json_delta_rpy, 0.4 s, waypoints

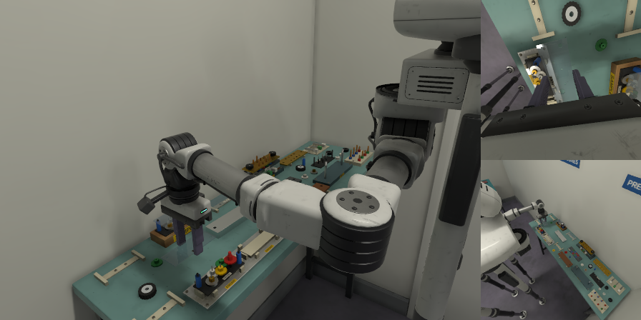R 572 342 893, 1 1 -100, 100 0 1, 45. Base. Camera 85 733 1347, 59 -71 -39, -78 -62 -5

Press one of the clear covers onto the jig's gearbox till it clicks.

{"arm": {"position": {"x": -57.3, "y": -26.5, "z": -7.9}, "rotation": {"roll": -0.4, "pitch": 0.5, "yaw": 0.0}, "grip": 0.32}, "base": {"forward": -0.4, "left": -0.7, "turn_left": 0.0}}
